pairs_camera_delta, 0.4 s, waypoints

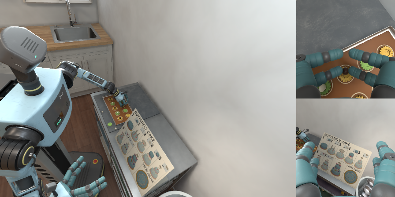R -207 269 527, 61 -44 65, 79 31 -53, 112, tips 19 -66 131, 19 66 131, -19 66 131, -19 -66 131. L -181 41 1243, 52 58 63, 5 72 -69, 7, tips 19 12 108, 19 -11 108, -19 -13 109, -19 13 108. Base. Camera 988, 14 -69 -71

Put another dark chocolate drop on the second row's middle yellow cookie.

R: position x=+1 y=+0 z=+0 | L: position x=-12 y=+6 z=+3 rotation rx=+0.2 ry=+0.3 rz=+0.6 grip=+1 thumb thumb_x=+0 thumb_y=+0 thumb_z=+0 index index_x=+0 index_y=+0 index_z=+0 middle middle_x=+0 middle_y=+1 middle_z=-1 ring ring_x=+0 ring_y=-2 ring_z=-1 | base forward=+0 left=+0 turn_left=+0.0
